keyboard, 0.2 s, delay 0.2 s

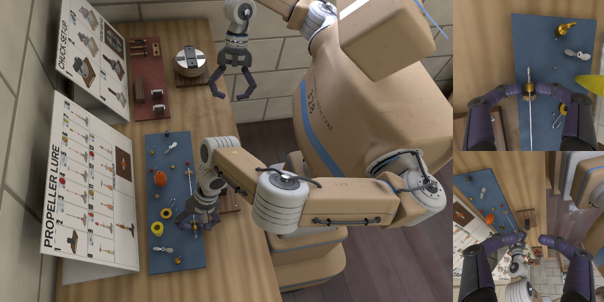R 67 728 642, -2 87 -50, 100 0 -5, 30, tips 0 -24 130, 0 23 131. L -18 931 335, -17 96 -24, -97 -21 -15, 21, tips 0 19 130, 0 -18 130. Base. Camera 944, 6 84 54, 100 -8 0

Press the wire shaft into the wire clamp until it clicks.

R> x1 L> x11 thumb 0 -3 0 index 0 3 0
